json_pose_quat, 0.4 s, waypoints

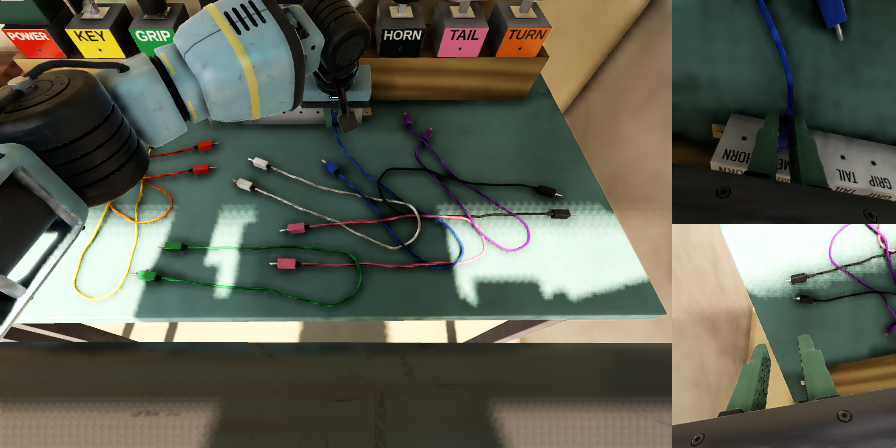R 436 -410 212, 31 0 -95, 1 100 0, 27. L 660 3 40, 31 0 -95, 0 100 0, 11. Base. Head 0 60. Camera 191 1 458, 50 0 -87, 0 -100 0
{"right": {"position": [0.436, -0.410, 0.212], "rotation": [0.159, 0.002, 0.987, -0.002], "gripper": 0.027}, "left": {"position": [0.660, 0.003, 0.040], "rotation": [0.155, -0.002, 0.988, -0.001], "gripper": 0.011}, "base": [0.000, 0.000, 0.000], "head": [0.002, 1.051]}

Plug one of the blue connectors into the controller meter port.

{"right": {"position": [0.437, -0.411, 0.211], "rotation": [0.158, 0.003, 0.987, -0.002]}, "left": {"position": [0.681, 0.003, 0.038], "rotation": [0.182, 0.000, 0.983, -0.003], "gripper": 0.000}}
